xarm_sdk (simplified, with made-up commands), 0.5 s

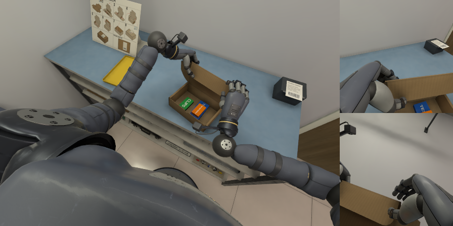R 509 -20 1013, 89 26 -37, 41 -10 91, 28, tips 14 25 124, 21 68 125, 4 68 126, -12 69 121, -27 71 109. L 589 130 972, -12 -61 -78, -98 17 2, 23, tips 16 -19 124, 21 -55 125, 4 -59 124, -13 -71 121, -27 -71 109. Base. Head 26 60. Camera 110 29 1410, 45 22 -87, 44 -90 0
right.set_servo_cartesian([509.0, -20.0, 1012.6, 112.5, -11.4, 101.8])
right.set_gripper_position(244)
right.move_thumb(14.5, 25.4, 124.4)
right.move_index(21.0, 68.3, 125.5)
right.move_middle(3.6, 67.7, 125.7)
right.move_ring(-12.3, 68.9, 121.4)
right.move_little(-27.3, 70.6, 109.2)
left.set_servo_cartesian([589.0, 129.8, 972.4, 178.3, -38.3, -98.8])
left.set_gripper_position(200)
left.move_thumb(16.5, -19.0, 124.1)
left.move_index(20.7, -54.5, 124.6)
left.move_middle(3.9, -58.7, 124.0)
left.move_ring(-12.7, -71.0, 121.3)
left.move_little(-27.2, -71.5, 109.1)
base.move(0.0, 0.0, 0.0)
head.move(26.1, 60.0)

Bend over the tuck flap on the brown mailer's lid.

right.set_servo_cartesian([519.1, -34.9, 1015.8, 122.0, -18.3, 101.8])
right.move_thumb(14.6, 25.5, 124.4)
right.move_index(20.4, 67.7, 125.5)
right.move_middle(3.6, 67.5, 125.3)
right.move_ring(-12.3, 68.6, 121.3)
right.move_little(-27.4, 70.7, 109.3)
left.set_servo_cartesian([591.3, 130.7, 970.0, 178.2, -38.2, -98.8])
left.set_gripper_position(0)
left.move_thumb(17.9, -37.7, 120.7)
left.move_index(19.9, -41.1, 120.9)
left.move_middle(4.3, -50.2, 122.6)
left.move_ring(-12.6, -69.2, 121.3)
left.move_little(-27.2, -70.5, 109.1)
